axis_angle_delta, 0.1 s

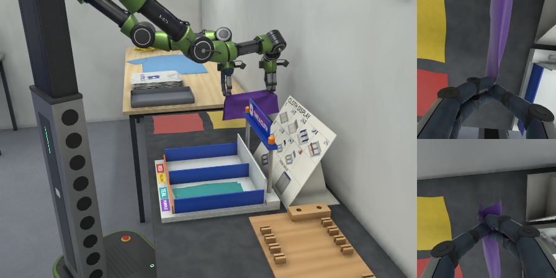R 721 -314 241, 1 -3 -100, -47 -88 2, 0, tips 0 -4 145, 12 7 147, -12 10 145. L 554 -220 241, 1 1 -100, -47 -88 -1, 0, tips 0 14 143, 12 1 145, -12 2 145. Base. Camera -575 -1546 795, 56 72 -41, 79 -62 -2

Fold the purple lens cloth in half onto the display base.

right position: 0.0 0.0 1.7; thumb: 0.0 1.2 -0.7; index: 0.0 -1.3 -0.6; middle: 0.0 -0.3 -0.1
left position: 0.0 0.0 1.6; thumb: 0.0 -0.8 -0.3; index: 0.0 0.6 -0.3; middle: 0.0 0.6 -0.3
base: 0.0 0.0 0.0
